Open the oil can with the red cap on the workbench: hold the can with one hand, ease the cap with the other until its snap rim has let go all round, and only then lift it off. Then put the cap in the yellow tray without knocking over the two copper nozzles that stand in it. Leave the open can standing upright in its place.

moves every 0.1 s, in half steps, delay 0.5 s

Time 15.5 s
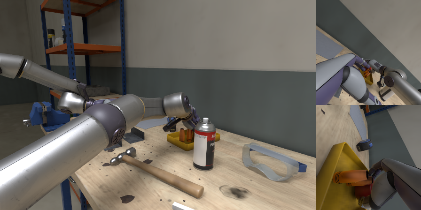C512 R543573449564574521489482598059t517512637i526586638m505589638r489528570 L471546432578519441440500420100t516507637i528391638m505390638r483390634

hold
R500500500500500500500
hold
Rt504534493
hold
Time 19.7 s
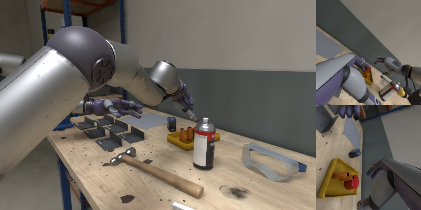C512 R530549432563575520489483598077t516504637i527598638m506598638r489531588 L471546432578519441440500420100t516507637i528391638m505390638r483390634

done
